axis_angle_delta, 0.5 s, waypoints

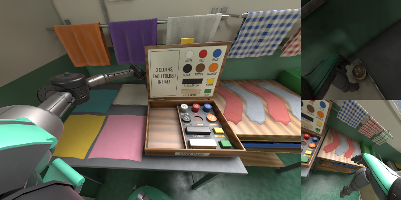R 405 -378 339, 0 0 -100, 100 0 0, 96, tips 15 -12 123, 21 106 124, 4 106 125, -13 107 122, -28 104 102. L 714 357 46, 13 -10 -99, -96 -27 -9, 43, tips 15 -7 125, 15 -87 126, 6 -43 74, -10 -40 66, -21 -39 59. Base. Head 26 35. Camera 139 38 491, 65 36 -67, 43 -90 -6

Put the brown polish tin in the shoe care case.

right position: 0.0 0.1 0.0
left position: 0.7 -1.5 -1.2; rotation: -0.21 0.95 -0.22 1.5; thumb: 0.0 0.0 0.0; index: 0.0 0.0 0.0; middle: 0.0 0.0 -0.1; ring: 0.0 0.0 0.0; little: 0.0 0.0 0.0
